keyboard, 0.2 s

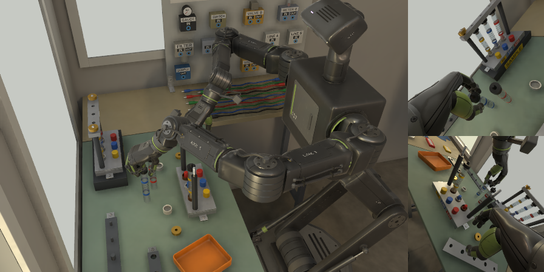R -18 861 1053, -3 100 -3, -73 -4 -69, 51, tips 14 14 124, 24 79 125, 7 80 126, -10 41 66, -21 39 59. L -186 832 860, -4 100 0, 99 4 -12, 22, tips 15 -27 124, 24 -64 125, 7 -65 125, -10 -42 56, -22 -42 51. Base. Camera 959, 0 63 78, 100 0 0

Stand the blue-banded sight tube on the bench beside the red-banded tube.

L> d1 r5 z18 thumb 0 3 0 index 0 -5 0 middle 0 -4 0 ring 0 2 4 little 0 2 4
